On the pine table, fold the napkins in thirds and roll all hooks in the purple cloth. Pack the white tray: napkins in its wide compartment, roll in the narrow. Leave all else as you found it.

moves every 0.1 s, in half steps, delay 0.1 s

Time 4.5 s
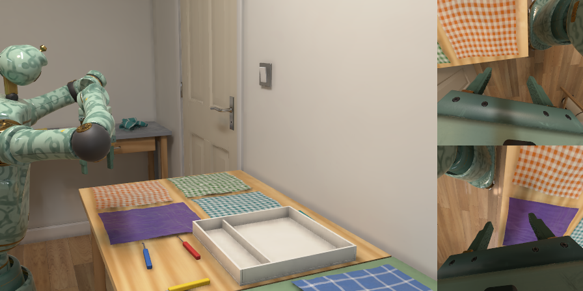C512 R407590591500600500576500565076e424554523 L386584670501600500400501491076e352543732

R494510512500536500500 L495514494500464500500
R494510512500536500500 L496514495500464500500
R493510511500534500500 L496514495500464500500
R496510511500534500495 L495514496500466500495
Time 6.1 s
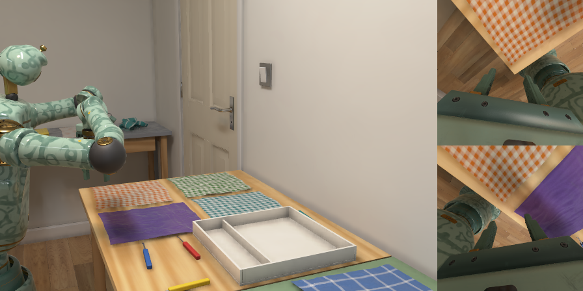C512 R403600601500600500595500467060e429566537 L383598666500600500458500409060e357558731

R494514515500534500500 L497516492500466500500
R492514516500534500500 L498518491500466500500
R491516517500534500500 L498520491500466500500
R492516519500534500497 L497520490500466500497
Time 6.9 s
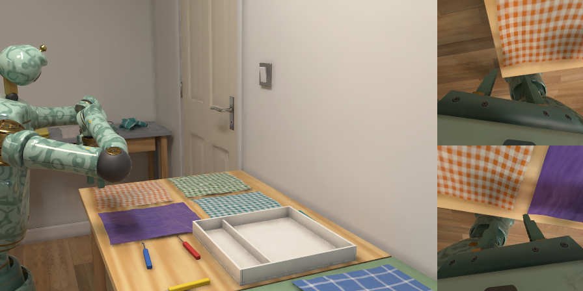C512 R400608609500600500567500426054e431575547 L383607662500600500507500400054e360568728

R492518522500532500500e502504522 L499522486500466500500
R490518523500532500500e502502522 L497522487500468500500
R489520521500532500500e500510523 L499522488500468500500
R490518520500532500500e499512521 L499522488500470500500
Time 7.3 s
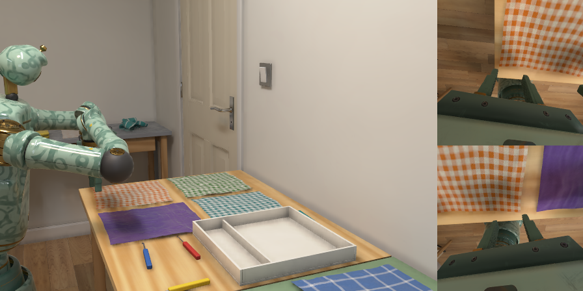C512 R399612614500600500547500412051e431576552 L383612659500600500531500405051e361574726

R494512512500520500500e500506513 L499514493500480500500
hold
hold
hold
hold
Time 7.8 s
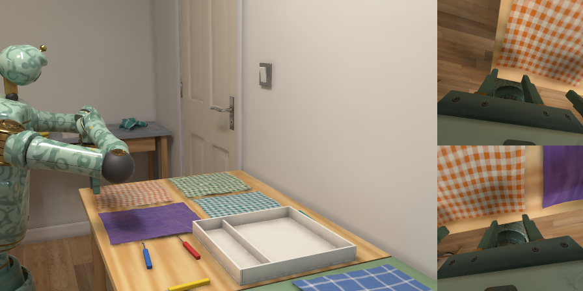C512 R398614615500600500539500408051e431577554 L383614658500600500539500408051e361576725

hold
R503510500 L502508499
R506520501 L504520499
R507524499 L506526501
R507522499 L505524504
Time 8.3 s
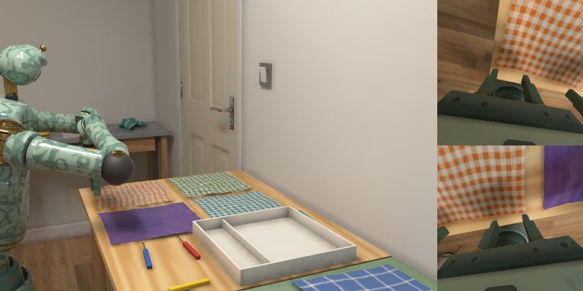C512 R399617616500600500539500408051e430579553 L384617658500600500539500408051e361578725

R507524499 L504522502
R507522499 L503522500
R504514499 L503514500
hold
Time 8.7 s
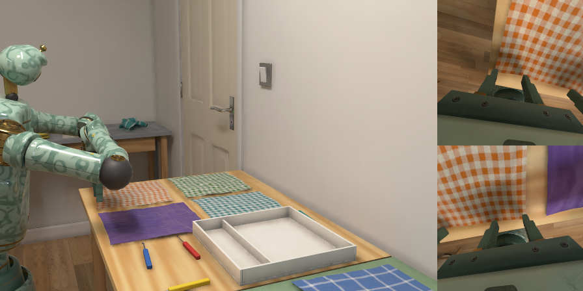C512 R401621616500600500539500408051e430581551 L385621659500600500539500408051e360580725

hold
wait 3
R498498501
L499498498
hold
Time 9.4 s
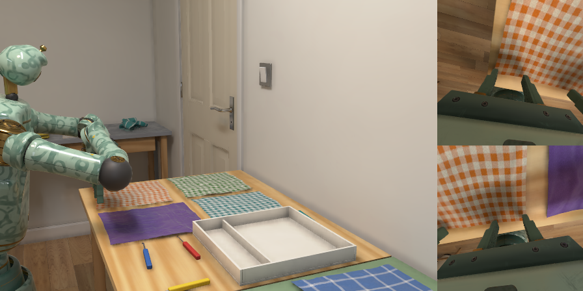C512 R401622616500600500539500408051e430581551 L385621659500600500539500408051e360580725

R499498498
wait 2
R500502500 L498502501
R500506500 L498506501
R497508500 L499508498
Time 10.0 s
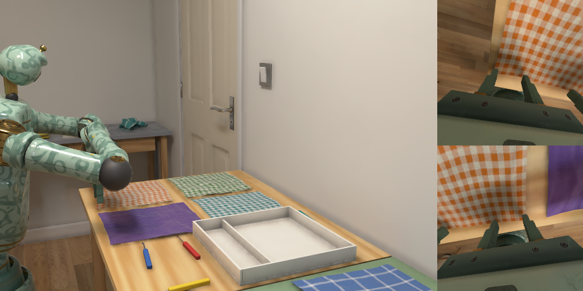C512 R401622616500600500539500408051e430581551 L385622659500600500539500408051e360581725

R497508500 L499508498
R499508498 L499508498
R500508500 L498510501
R500508500 L497510500
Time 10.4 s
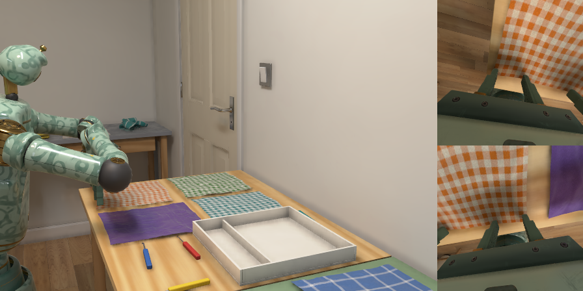C512 R401624615500600500539500408051e429582551 L385624659500600500539500408051e360582725

R498508501 L499508498
R500508500 L500506500
R499508498 L500508500
R499508498 L500508500
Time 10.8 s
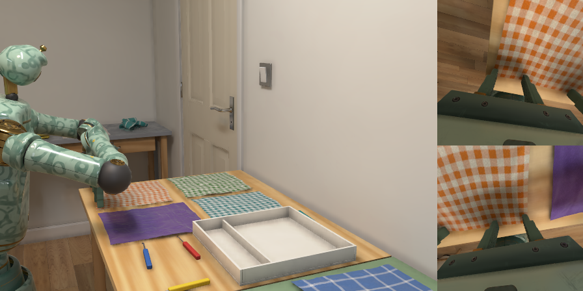C512 R401626616500600500539500408051e429583551 L385626659500600500539500408051e359583725

R497508500 L499508498
R500498500 L499500498500500500497
R500496500500500500497 L500498500500500500509
R500498500500500500496
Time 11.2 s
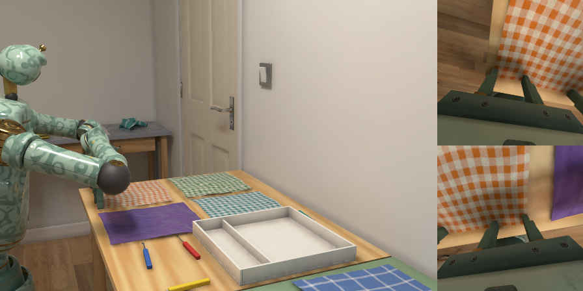C512 R401626616500600499539500408051e429583551 L385626659500600500539500408048e359583725

L497500500
L497500500
hold
R498500501500500500503
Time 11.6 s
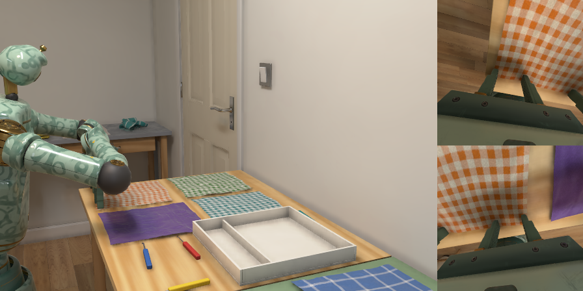C512 R401626615500600499539499408047e429583551 L385626659500600500539500408050e359583725

hold
R499502498 L499502498
R499504498 L499504498
R499506498
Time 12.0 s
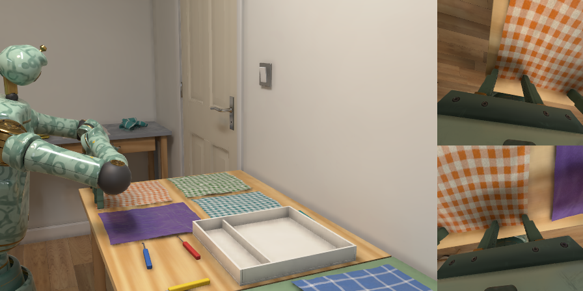C512 R401627616500600499539499408050e429584551 L385626659501600500539500408050e359583725

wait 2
R500504500
R498504501501500502494 L500504500500500503494
hold
L499504498500500500500
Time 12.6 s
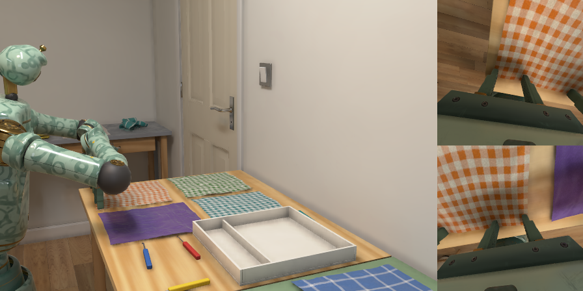C512 R401627616500600500539500408044e429584551 L385626659500600500539500408044e359583725

hold
R498504501500500500495 L499504498500500500495
hold
R498504501501500502495 L499504498500500500495
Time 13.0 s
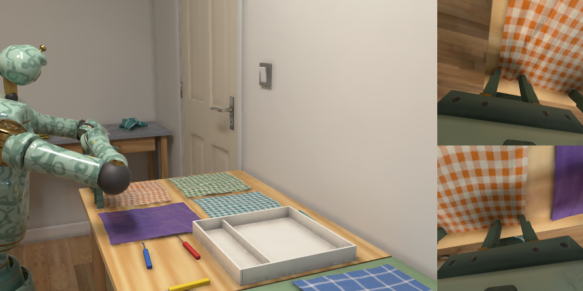C512 R400627616500600499539499408039e429583551 L385626658500600500539500408039e359583725

R498504501
R498504501500500500495 L500504497500500500495
hold
R498504501501500502494 L500504500500500500495
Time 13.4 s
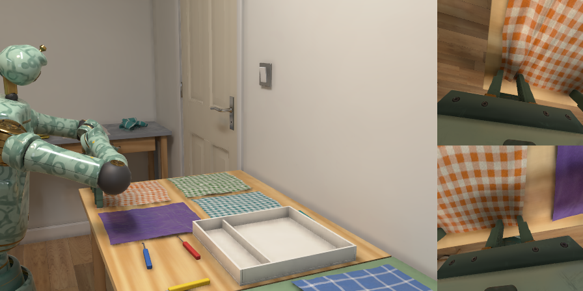C512 R400627616500600499539499408030e429584552 L385626658501600500539500408029e360583725

R498504501 L502504499
R498504501500500500495 L500504497500500503494
hold
R500504503500500500495 L499504498500500500496
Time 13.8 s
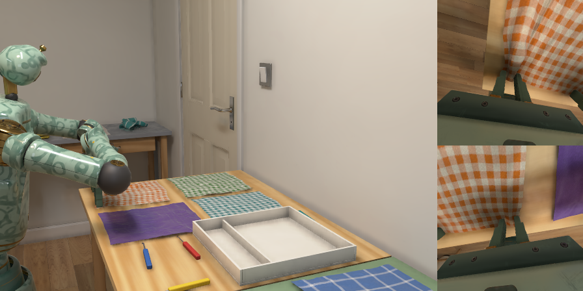C512 R400627616500600499539499408019e429584552 L385626658500600500539500408018e360583724

R498504504
R498504504501500502496 L500504497500500500495
hold
hold
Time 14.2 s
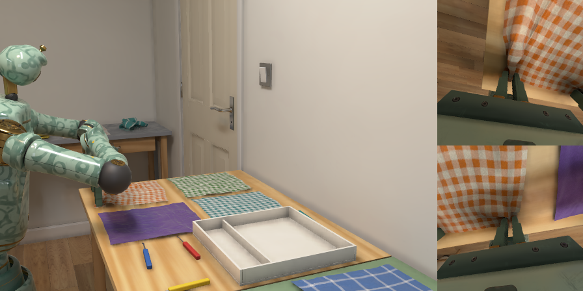C512 R400627617500600500539500408011e429584552 L385626657500600500539500408011e360583724

hold
L500506500
hold
L500504500
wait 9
L500506500
hold
L500504500
R500506500
hold
R500504500
hold
hold
hold
hold
L500506500
hold
L500504500
hold
hold
hold
hold
hold
hold
L500506500
hold
L500504500
R500506500
hold
R500504500
hold
hold
hold
L500506500
hold
L500504500
hold
hold
hold
R498506501500500500497 L500504500500500500496
L502506499
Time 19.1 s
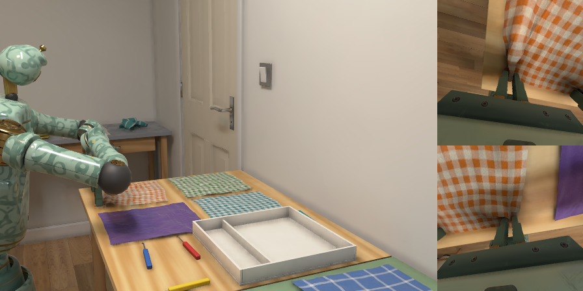C512 R400627617500600500539500408009e429584552 L385626657500600500539500408011e360583724

R500504500
R500504500 L499504498
R500504500500502500495 L499504498500500500495
hold
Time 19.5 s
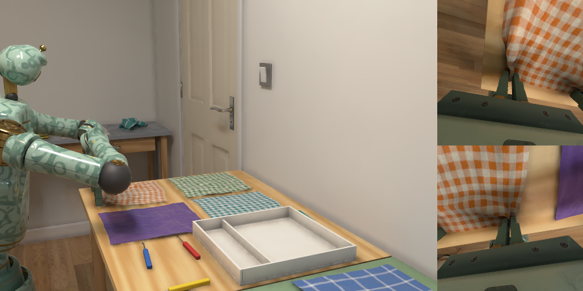C512 R400627617500600500539500408002e429584553 L385626657500600500539500408008e361583724

R498504501500500500500
hold
L500506500
R500506500
L500504500
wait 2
R503492500 L506492501500500503500
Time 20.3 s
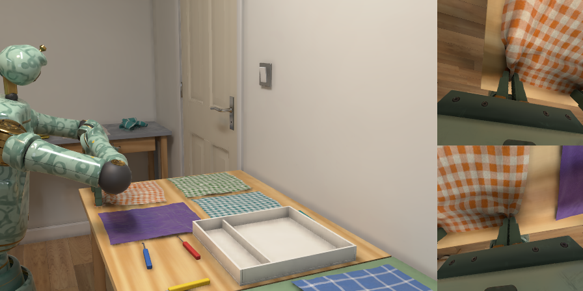C512 R400627617500600500539500408002e429584553 L385626657500600500539500408008e361583724

R508478504498500504500 L510478503498500504500
R512470503496500505500 L512468503496500505500
R514468505496500505500 L511468504498500507500
R514472505498500507500 L514472505498500507500
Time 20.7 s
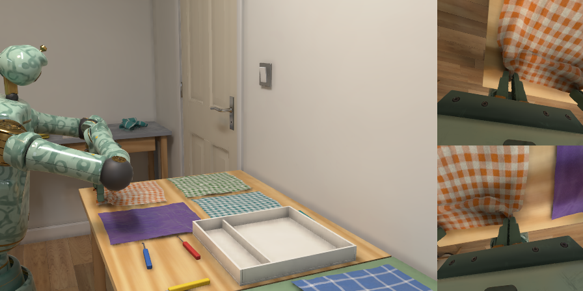C512 R402621618497600498539500408002e430580554 L388621658496600499539500408008e362580724

R515474506498500507500 L516476505496500508500
R518478507498500507500 L518478507496500508500
R518480507496500508500 L518480507496500508500
R521480507496500511500 L518482507496500511500
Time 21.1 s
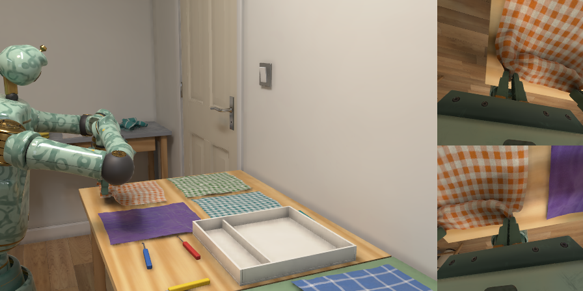C512 R406616620491600496539500408002e431577554 L391616659490599496539500408008e363576723

R522480508496500511500 L522482508496500511500
R523484507494500512500 L525482509494500512500
R526484508493500513500 L526484508494500512500
R527486509494500515500 L527486509494500515500
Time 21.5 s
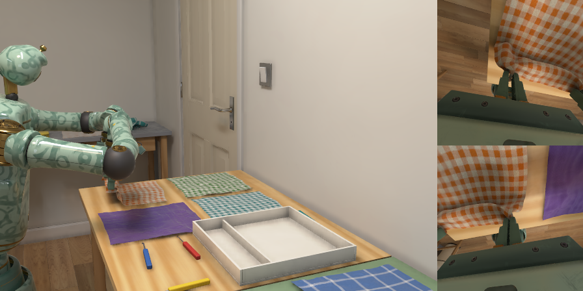C512 R411613621481598492539500408002e431574556 L397612661481598492539500408008e365573722

R529488511494500515500 L529486511494498515500
R531490511494500515500 L531488511494498515500
R530492510494500515500 L530492510494500515500
R519494505495500509500 L518496507496500511500
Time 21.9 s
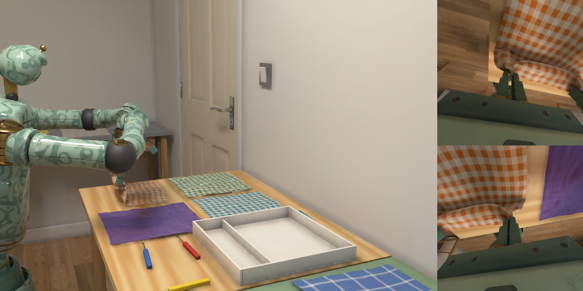C512 R417610624470595488539501408002e432570559 L403610663470594487539500408008e368569719

hold
hold
hold
hold
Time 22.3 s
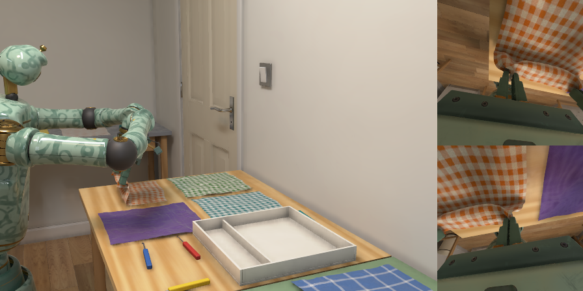C512 R418610624469594487539500408002e432569560 L404610663468594486539500408008e369569719

hold
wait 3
R503504500498500507500 L504506502498500507500
R507510502495500514500 L507510502494500512500
R508512504492500516500 L510512503492500516500
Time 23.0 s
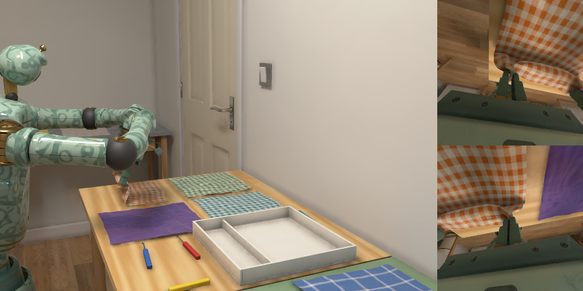C512 R419611624464592485539500408002e432570561 L405611664464592485539500408008e369569718

R508512504492500516500 L510510503494500515500
R508510504494500515500 L510510503494500515500
R510510503494500515500 L510510503494500515500
R510510503494500515500 L508512504494500515500
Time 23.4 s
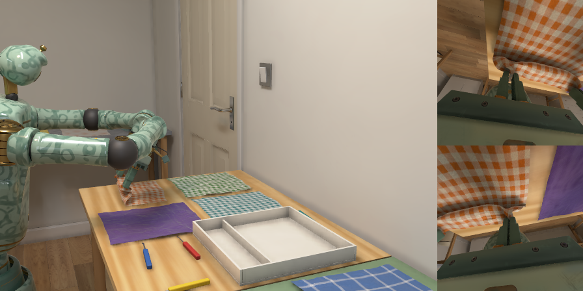C512 R421613625453586480539500408002e432570565 L407614664453586480539500408008e372569714

R510512503494500515500 L508512504494500515500
R508512504492500516500 L510512503494500515500
R510512503492500516500 L510510503494500515500
R510512503493500513500 L508510504494500515500
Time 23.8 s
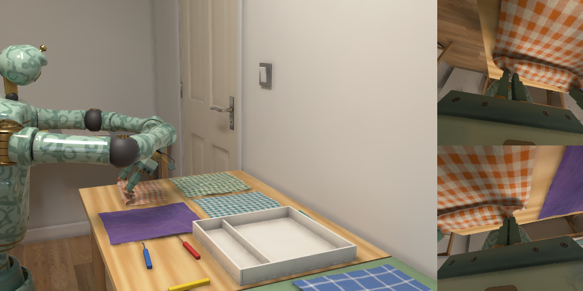C512 R424616626443579476539500408002e431569571 L409616665443579476539500408008e375569709

R507510502494500512500 L508510504494500515500
R504504502496500508500
L502500499
L500498500
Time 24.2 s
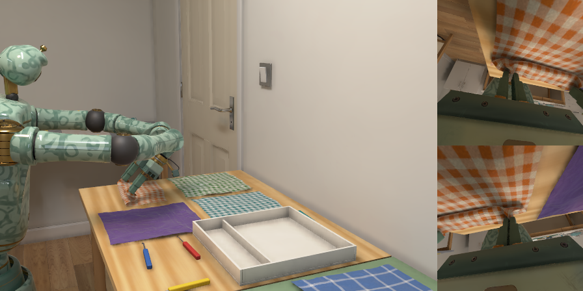C512 R425617626439574474539500408002e430569575 L411618666438574474539500408008e377569705

hold
L497498500
R496492498504500492500 L493490498504500492500
R490482497508500484500 L490482497508500484500
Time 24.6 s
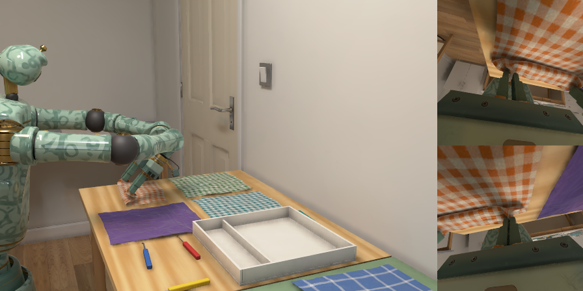C512 R425617626440576475539500408002e431569573 L410617666440576475539500408008e377569707

R486478495510500480500 L486480495507500479500
R485482494510500480500 L485482494507500479500
R485486494508500481500 L485486494508498481500
R485488494508500481500 L485486494508498481500
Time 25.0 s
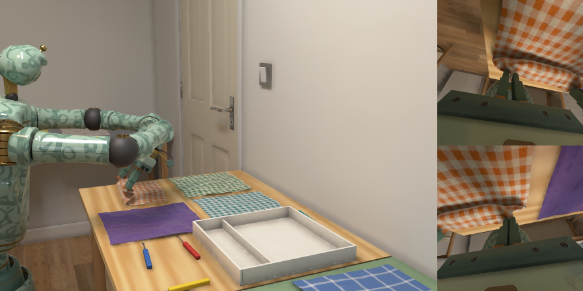C512 R422613625452586480539500408002e432569566 L407613665452585480539500408008e372569714

R482490493508500481500e502510476 L482490493507500482500
R482492493508500484500 L481492495508500484500
R479494493508500484500 L481496495508500484500e487512515
R479496493508500484500 L481498492508500484500
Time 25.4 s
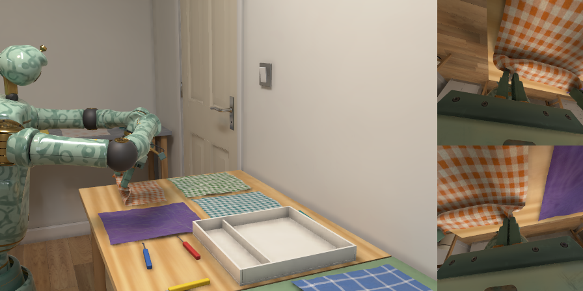C512 R418612624464592485539500408002e432571561 L404612663464592485539500408008e369570718

R478500492507500482500 L478500492507500482500
R475502491508500484500 L475502491507500482500
R473506491508500484500 L471506489508500484500
R469510489508500484500 L469510489508500484500
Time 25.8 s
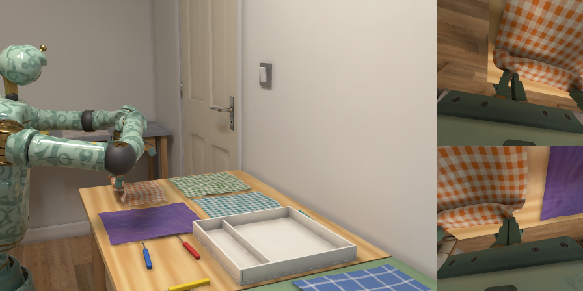C512 R413613622476597490539500408002e432573557 L399613662476597490539500408008e366572721

R467514487508500484500 L467514487506502485500
R469516489508500484500 L467516490506500485500
R470518490506500485500 L469518489506500485500
R470518490505500486500 L471520489505500486500
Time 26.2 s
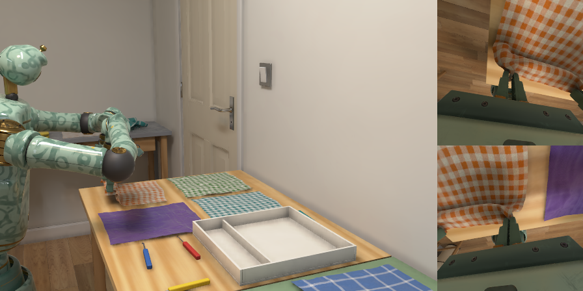C512 R407616620488599495539500408002e431576554 L392616659488599495539500408008e363576723

R473518491504500489500 L475520491504500489500
R478518492504500492500 L478518494505500491500
R482520493504500492500 L482520493504500492500
R486522495502500493500 L485522494502500493500
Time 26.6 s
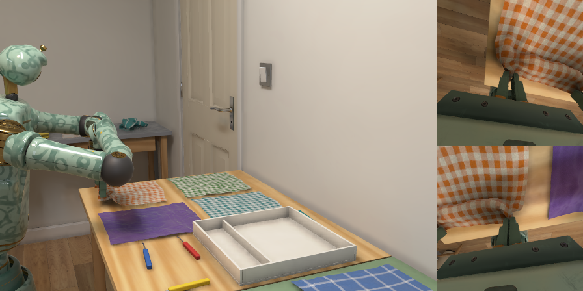C512 R402621618496600498539500408002e430579553 L388621658495600498539500408008e362579724

R488524497504500495500 L486524495502500493500
R488524497502500496500 L489522496
R490520497502500496500 L493518498502500496500
R495514496500500497510 L494514499500500497505
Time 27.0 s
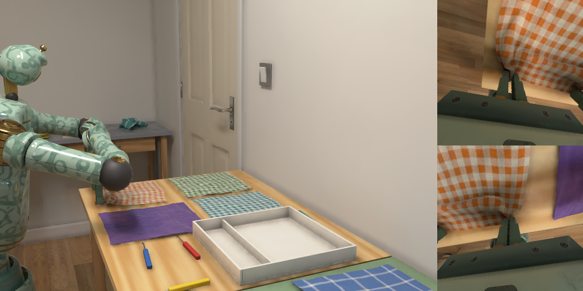C512 R400626618499600500539500408002e429582553 L386626657499600500539500408008e361582724

R498506497502500499505 L496508501
R499502498500500500504 L496504501500500500510
R502502499500500500500 L497504502501500502505
R500502497500500500522 L498504504501500502508
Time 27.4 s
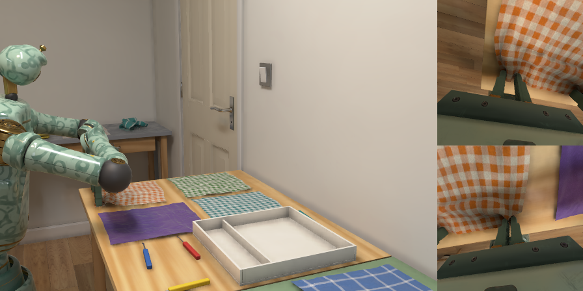C512 R400627617500600500539500408014e429583552 L385626657500600500539500408014e361582724

R502504496 L498504504
R502504496500500500513 L496504505500500500524
R502504496 L496504505
R502504493500500500511 L498504504500500503511
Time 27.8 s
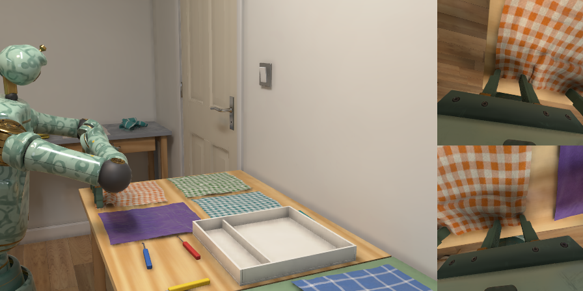C512 R400627617500600500539500408041e429582552 L385626658500600500539500408040e360582725

L498504504
R502504496500500500504 L498504504500500500504
hold
hold
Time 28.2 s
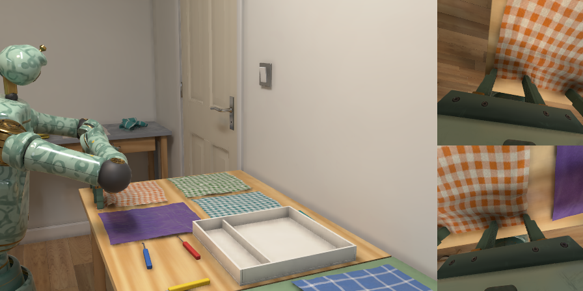C512 R400627616501600500539499408055e429582551 L385626659500600500539500408054e359582725

R500498497 L498500501
R502492499 L498494501
R502482499 L498484501
R500474500 L498474501
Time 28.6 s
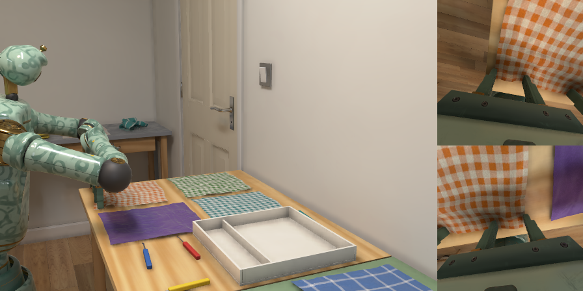C512 R401625616500600500539500408055e430581551 L385625659500600500539500408055e360581725

R499470498 L500470500
R500470500 L499470498
R498480501 L499480498
R497492500
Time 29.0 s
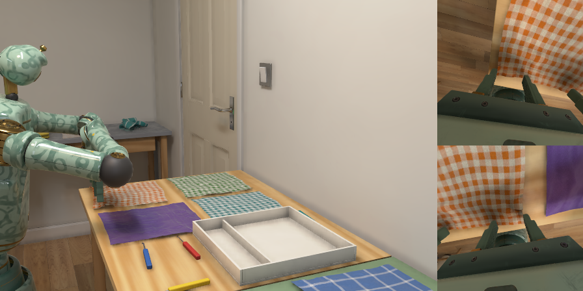C512 R401619616500600500539500408055e430578552 L385619659500600500539500408055e361577726

R499498498
hold
R500498500500498500496 L500498500500502500497
R500498497500486500500 L500498503500514500500
R502498493500474500497e500498490 L499498506500528500497
